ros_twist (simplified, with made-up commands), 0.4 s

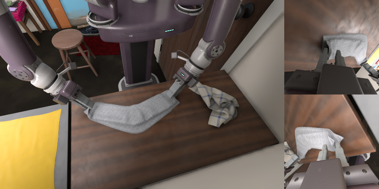R 345 -321 161, 25 47 -85, -41 -74 -53, 23. L 378 26 160, 18 -49 -85, 30 -80 52, 24. Base. Camera 626 -180 643, -49 14 -86, 25 97 2

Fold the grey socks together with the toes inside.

right_twist: {linear: {x: -0.007, y: -0.008, z: 0.072}, angular: {x: -0.30, y: 0.17, z: 0.02}}
right_gripper: {position: 0.037}
left_twist: {linear: {x: -0.005, y: 0.010, z: 0.074}, angular: {x: 0.31, y: 0.13, z: 0.03}}
left_gripper: {position: 0.037}
cmd_vel: {linear: {x: 0.000, y: 0.000}, angular: {z: 0.000}}
